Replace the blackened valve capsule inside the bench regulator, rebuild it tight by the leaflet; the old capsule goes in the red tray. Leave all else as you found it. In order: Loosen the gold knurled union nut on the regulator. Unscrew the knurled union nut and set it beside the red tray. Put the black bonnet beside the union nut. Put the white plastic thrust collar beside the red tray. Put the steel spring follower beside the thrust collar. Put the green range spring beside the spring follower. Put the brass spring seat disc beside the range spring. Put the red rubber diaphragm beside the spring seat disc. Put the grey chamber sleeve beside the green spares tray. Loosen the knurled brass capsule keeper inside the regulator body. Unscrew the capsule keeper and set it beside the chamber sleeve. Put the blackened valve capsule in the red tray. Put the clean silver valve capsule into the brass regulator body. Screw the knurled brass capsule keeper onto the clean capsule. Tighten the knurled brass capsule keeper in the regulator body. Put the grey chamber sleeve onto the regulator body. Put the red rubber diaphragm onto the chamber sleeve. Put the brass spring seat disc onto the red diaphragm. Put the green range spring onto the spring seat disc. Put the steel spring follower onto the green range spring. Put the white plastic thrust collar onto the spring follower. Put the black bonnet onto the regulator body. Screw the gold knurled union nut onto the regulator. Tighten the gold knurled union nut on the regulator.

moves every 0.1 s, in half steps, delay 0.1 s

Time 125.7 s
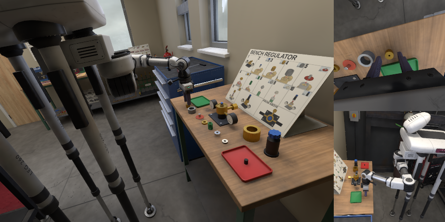C527 R514601462500600500477500597045e428528489

R501528499
R500516500
hold
hold
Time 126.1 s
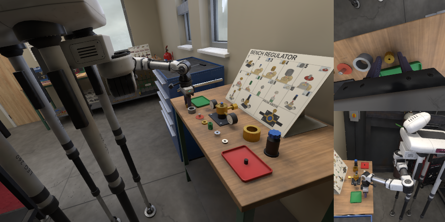C527 R514606462500600500477500597045e428532489

R499500499500500500460
R499500499500500500460
R500500500500500500460
hold
hold
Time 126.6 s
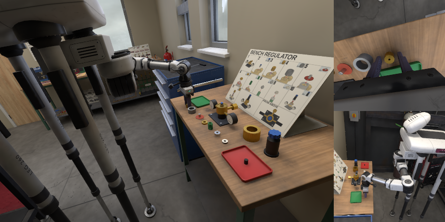C527 R514606462500600500477500597038e428532489

R500500500500500500469
hold
hold
R500496500
R500472500
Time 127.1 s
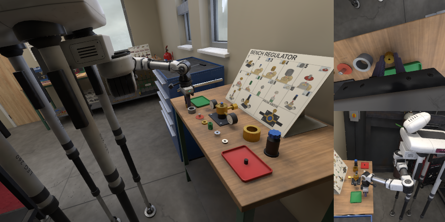C527 R514606462500600500477500597025e428532489

R503446497
R521434476e526462501
R540434452e554462506
R555444436e577470507
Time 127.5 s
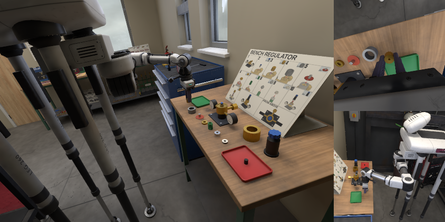C527 R517594459500600501477500597025e430527489

R563456427e592478505
R565464424e600478499
R565468421e606478490
R566472420e605480484
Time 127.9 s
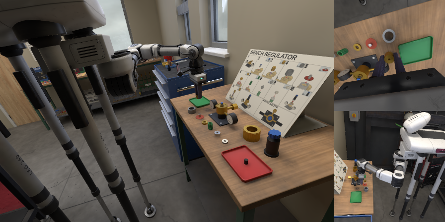C527 R530585443500600501477499597025e450521490

R568476418e605484479
R568484421e603488472
R564492426e596494468
R551502441e574500472
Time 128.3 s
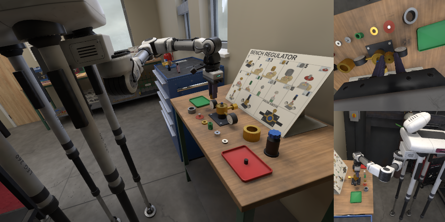C527 R545580425500600500477500597025e473517485

R533512460
R516510482
hold
R500500500
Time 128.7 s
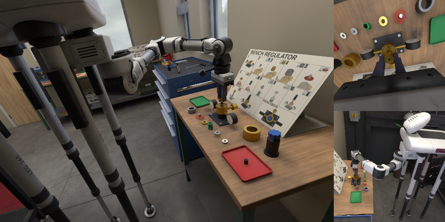C527 R551582418500600500477500597025e485517480

hold
hold
R500504500
R500508500
R501516499
